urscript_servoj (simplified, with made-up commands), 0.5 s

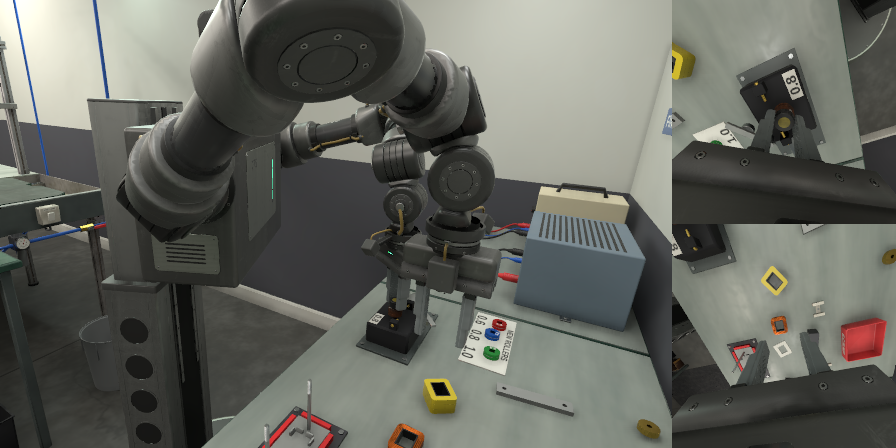R joints 134 41 -128 120 -68 24 99, 456 -308 183, 0 1 -100, 90 -43 0, 44. L joints 108 -9 -105 99 -69 15 47, 423 -55 87, 0 0 -100, -48 88 0, 26. Torso joints 648. Base. Camera 340 -760 466, -6 95 -30, 100 8 4
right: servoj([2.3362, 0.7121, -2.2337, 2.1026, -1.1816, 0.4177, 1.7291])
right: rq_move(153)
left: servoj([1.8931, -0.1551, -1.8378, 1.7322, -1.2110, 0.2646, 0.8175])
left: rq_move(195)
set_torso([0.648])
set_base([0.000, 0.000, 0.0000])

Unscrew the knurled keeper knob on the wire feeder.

right: servoj([2.3369, 0.7135, -2.2336, 2.1056, -1.1816, 0.4168, 1.7306])
left: servoj([1.8983, -0.1554, -1.8272, 1.7363, -1.2215, 0.2680, 2.0609])
left: rq_move(252)
